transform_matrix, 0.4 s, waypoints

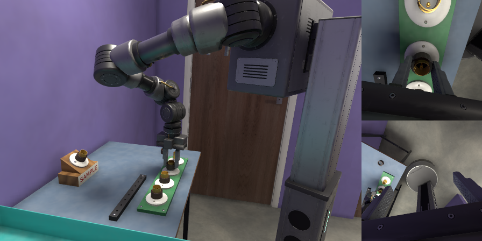R 453 -239 485, 0 0 -100, -26 -97 0, 110. L 339 194 49, 0 0 -100, -92 -40 0, 36. Camera -242 795 453, 65 -72 -26, -74 -68 4
right matrix: 0.966 -0.260 0.001 0.453 -0.260 -0.966 0.001 -0.239 0.000 -0.001 -1.000 0.485; gripper: 0.110
left matrix: 0.397 -0.918 -0.001 0.339 -0.918 -0.397 0.004 0.194 -0.004 -0.001 -1.000 0.049; gripper: 0.036

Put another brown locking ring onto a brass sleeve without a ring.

right matrix: 0.969 -0.246 -0.001 0.453 -0.246 -0.969 0.005 -0.239 -0.003 -0.004 -1.000 0.485
left matrix: -0.496 -0.869 0.002 0.339 -0.869 0.496 0.002 0.194 -0.003 0.000 -1.000 0.049; gripper: 0.000
